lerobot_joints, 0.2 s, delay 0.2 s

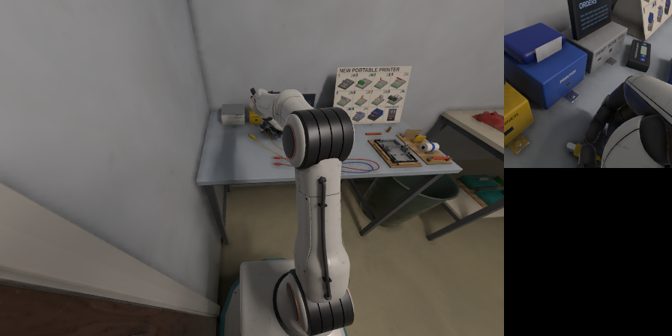R joints -8 28 85 -50 53 94, 801 25 12, 34 25 -90, 33 -93 -14, 0, tips 25 56 153, 26 81 156, 9 62 104, -14 57 93, -30 55 84. Torso joints 346. Base. Camera 21 152 562, 68 -4 -73, -5 -100 0
{"j1.pos": -7.6, "j2.pos": 27.8, "j3.pos": 84.8, "j4.pos": -49.8, "j5.pos": 53.0, "j6.pos": 94.1, "grip.pos": 0, "thumb_x.pos": 24.9, "thumb_y.pos": 55.7, "thumb_z.pos": 153.3, "index_x.pos": 26.3, "index_y.pos": 81.4, "index_z.pos": 156.0, "middle_x.pos": 8.9, "middle_y.pos": 61.5, "middle_z.pos": 104.4, "ring_x.pos": -14.0, "ring_y.pos": 57.0, "ring_z.pos": 93.1, "little_x.pos": -29.9, "little_y.pos": 55.5, "little_z.pos": 83.8, "t1.pos": 346.0, "forward.pos": 0.0, "left.pos": 0.0, "turn_left.pos": 0.0}

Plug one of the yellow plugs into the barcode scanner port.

{"j1.pos": -7.9, "j2.pos": 27.8, "j3.pos": 85.1, "j4.pos": -50.0, "j5.pos": 53.1, "j6.pos": 94.5, "grip.pos": 0, "thumb_x.pos": 23.8, "thumb_y.pos": 51.6, "thumb_z.pos": 155.4, "index_x.pos": 26.1, "index_y.pos": 82.8, "index_z.pos": 156.5, "middle_x.pos": 8.8, "middle_y.pos": 61.6, "middle_z.pos": 105.2, "ring_x.pos": -14.1, "ring_y.pos": 57.1, "ring_z.pos": 93.9, "little_x.pos": -29.5, "little_y.pos": 55.4, "little_z.pos": 84.2, "t1.pos": 345.9, "forward.pos": 0.0, "left.pos": 0.1, "turn_left.pos": 0.0}
